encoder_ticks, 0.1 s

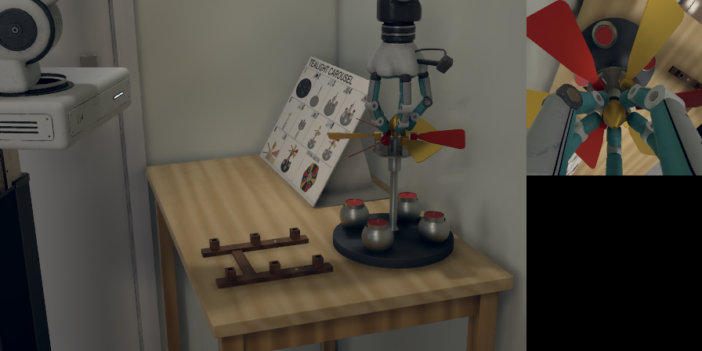R joints -16 45 76 0 59 -164, 679 177 1021, 0 0 -100, -100 0 0, 31, tips 0 -23 147, 22 -7 146, 14 19 147, -14 19 147, -23 -7 147. Torso joints 758. Base. Camera 655 -1158 1357, -16 94 -31, 99 16 -3
1867,2556,2916,2049,2721,180,31,0,-23,147,22,-7,146,14,19,147,-14,19,147,-23,-7,147,758,0,0,2048

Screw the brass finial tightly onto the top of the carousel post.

1868,2552,2923,2051,2714,115,31,0,-23,147,22,-8,146,15,19,146,-15,19,147,-23,-7,147,758,0,0,2048
